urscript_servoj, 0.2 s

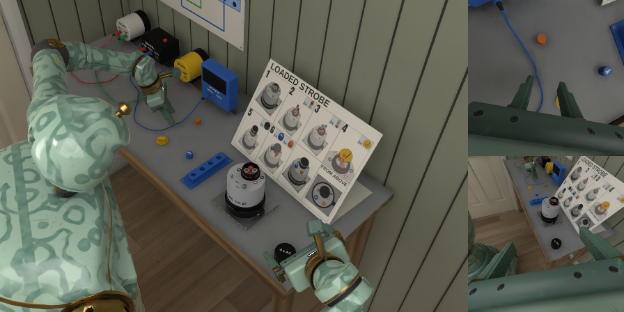R joints 56 43 -29 112 -104 93 -79, 459 -114 326, 4 85 -53, 96 12 26, 110. L joints 77 91 -101 79 -79 48 -53, 394 620 61, 34 -11 -93, -26 -96 1, 41. Torso joints 315. Base. Camera 127 -622 1186, 25 64 -72, 94 -35 1
servoj([0.9823, 0.7504, -0.5052, 1.9562, -1.8094, 1.6227, -1.3754]) # right
rq_move(0) # right
servoj([1.3515, 1.5917, -1.7705, 1.3834, -1.3829, 0.8463, -0.9165]) # left
rq_move(160) # left
set_torso([0.315])
set_base([0.000, 0.000, 0.0000])

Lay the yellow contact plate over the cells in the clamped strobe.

servoj([1.3504, 1.5910, -1.7712, 1.3852, -1.3835, 0.8438, -0.9132]) # left
